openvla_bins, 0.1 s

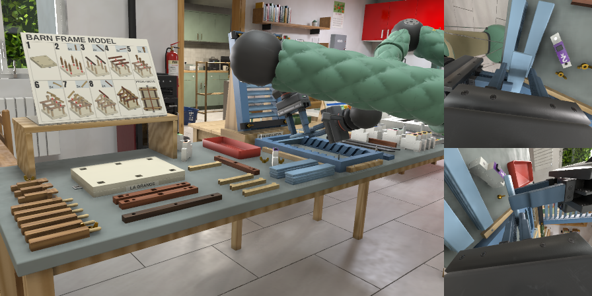R 302 -51 1264, -56 23 80, -23 -97 12, 7. L 260 -52 1255, 23 97 -12, -56 23 79, 46. Base. Camera 364, 3 -97 -23

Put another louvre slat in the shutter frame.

134 127 133 128 128 128 0 125 126 127 128 128 128 107 128 128 128
